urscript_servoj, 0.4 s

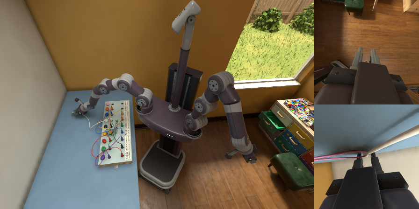R joints 73 51 51 48 -14 -25 -171, 268 -772 18, 34 -74 -57, 91 42 0, 28. L joints 62 8 -9 142 114 -35 -66, 112 530 281, -30 55 -78, 87 50 1, 25. Torso joints 664. Base. Camera 712 248 1043, -63 -32 -70, -50 87 5
servoj([1.2674, 0.8842, 0.8844, 0.8461, -0.2523, -0.4423, -2.9886]) # right
rq_move(180) # right
servoj([1.0746, 0.1365, -0.1615, 2.4857, 1.9861, -0.6103, -1.1574]) # left
rq_move(188) # left
set_torso([0.664])
set_base([0.000, 0.000, 0.0000])

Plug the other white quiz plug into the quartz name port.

servoj([1.2674, 0.8865, 0.8803, 0.8460, -0.2567, -0.4317, -2.9842]) # right
rq_move(255) # right
servoj([1.0737, 0.1352, -0.1621, 2.4859, 1.9881, -0.6116, -1.1592]) # left
set_base([0.000, 0.000, -0.0003])
